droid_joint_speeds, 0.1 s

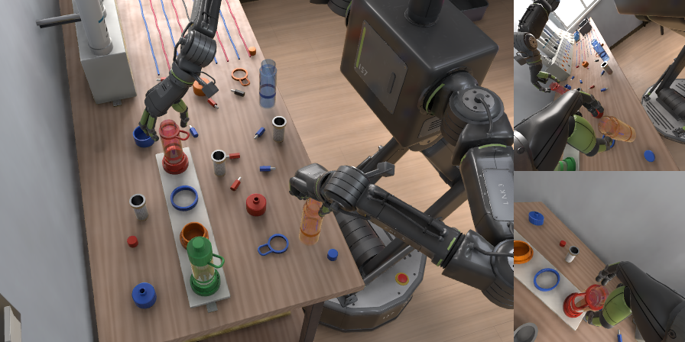R joints 100 48 -107 107 60 -62 69, 538 -185 158, -1 0 -100, 100 3 -1, 59, tips 15 10 124, 24 84 125, 6 84 125, -10 41 64, -21 39 58. L joints 85 67 -86 130 107 -58 -33, 323 149 168, 0 0 -100, -1 100 0, 48, tips 15 -15 124, 24 -79 125, 6 -79 125, -10 -40 66, -21 -39 60. Torso joints 414. Base. Camera 700 644 1120, -25 -53 -81, -90 43 0

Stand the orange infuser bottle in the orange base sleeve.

[0.00, 0.00, 0.00, 0.00, 0.00, 0.00, 0.00, 0.38, 0.000, 0.000, 0.000, 0.000, 0.000, 0.000, 0.000, 0.000, 0.000, 0.000, 0.000, 0.000, 0.000, 0.000, 0.000, -0.15, -0.01, -0.08, -0.01, -0.16, 0.13, -0.05, 0.59, 0.000, -0.060, -0.010, -0.010, 0.020, -0.010, 0.000, 0.030, -0.010, 0.000, 0.000, -0.010, 0.000, 0.000, -0.010, 0.000, 0.000, 0.000, 0.00]
